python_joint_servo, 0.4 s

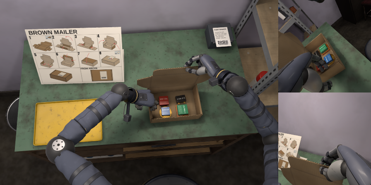R joints 50 26 -34 107 41 -67 57, 615 -42 280, 21 62 -75, 96 1 27, 0, tips 16 40 124, 23 54 125, 5 52 125, -10 40 60, -21 40 55. L joints 84 46 -98 92 116 -51 -56, 519 133 88, 1 -1 -100, -2 100 -1, 34, tips 15 -22 125, 24 -72 125, 6 -71 125, -10 -40 66, -21 -39 60. Torso joints 681. Base. Camera 145 201 1266, 36 -3 -93, -8 -100 0
right.servo_j([0.879, 0.455, -0.592, 1.874, 0.723, -1.178, 0.990])
right.gripper.move(0.000)
right.move_thumb(0.016, 0.040, 0.124)
right.move_index(0.023, 0.054, 0.125)
right.move_middle(0.005, 0.052, 0.125)
right.move_ring(-0.010, 0.040, 0.060)
right.move_little(-0.021, 0.040, 0.055)
left.servo_j([1.461, 0.800, -1.719, 1.609, 2.023, -0.899, -0.977])
left.gripper.move(0.034)
left.move_thumb(0.015, -0.022, 0.125)
left.move_index(0.024, -0.072, 0.125)
left.move_middle(0.006, -0.071, 0.125)
left.move_ring(-0.010, -0.040, 0.066)
left.move_little(-0.021, -0.039, 0.060)
torso.move(0.681)
base.move(0.000, 0.000, 0.000)

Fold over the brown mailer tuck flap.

right.servo_j([0.539, 0.478, -0.573, 2.016, 0.248, -0.639, 0.918])
right.move_thumb(0.017, 0.058, 0.116)
right.move_index(0.022, 0.044, 0.121)
right.move_middle(0.005, 0.044, 0.121)
right.move_ring(-0.010, 0.042, 0.057)
right.move_little(-0.021, 0.041, 0.053)
left.servo_j([1.455, 0.787, -1.724, 1.589, 2.025, -0.907, -0.982])
left.gripper.move(0.037)
left.move_middle(0.007, -0.077, 0.127)
left.move_ring(-0.010, -0.040, 0.065)
